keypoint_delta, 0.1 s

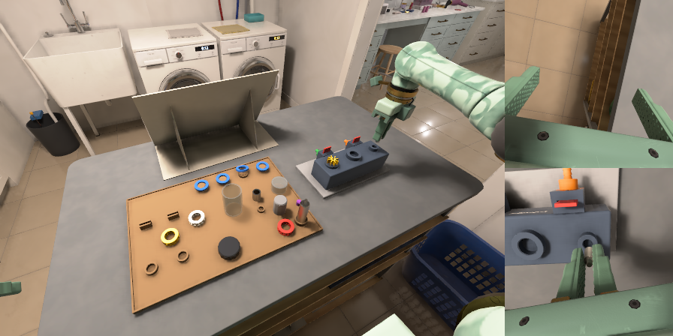R 381 397 552, -1 100 0, 82 0 58, 11. L -493 445 116, -18 91 38, 91 0 42, 110. Base. Head -25 44. Camera 525, 0 70 72, 100 0 0

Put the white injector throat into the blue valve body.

R500502501503499502496499496 L500500500 B500500500
